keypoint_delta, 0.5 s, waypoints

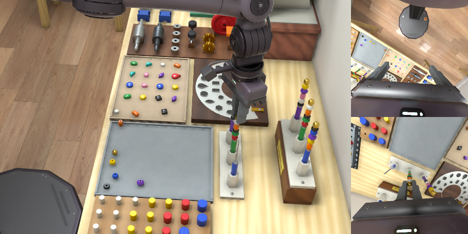R 160 754 798, 0 100 0, -41 0 91, 12. L -277 509 1105, 0 100 0, -42 0 91, 110. Base. Camera 922, 1 69 72, 100 -2 0

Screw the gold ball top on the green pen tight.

R500500500458499492543500507 L500500500 B500500500
